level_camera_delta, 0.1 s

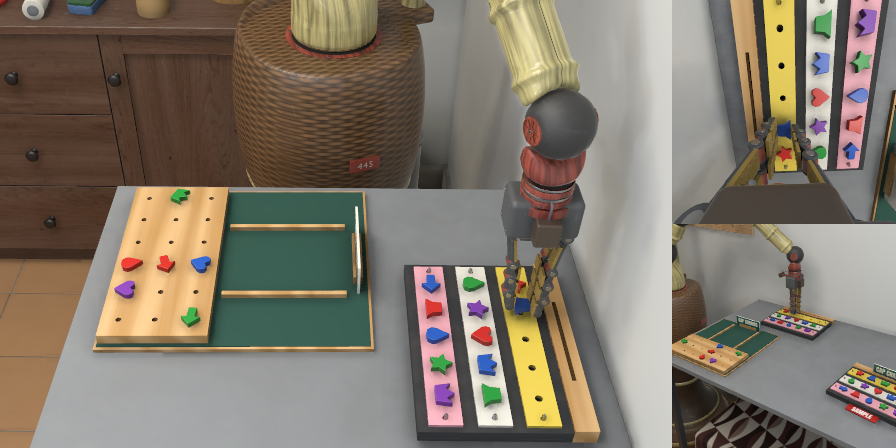R 261 814 830, -1 100 0, -100 -1 0, 21. Base. Camera 871, 0 64 77, 100 -1 0

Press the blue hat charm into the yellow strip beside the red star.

R499505500500500500492 B500500500
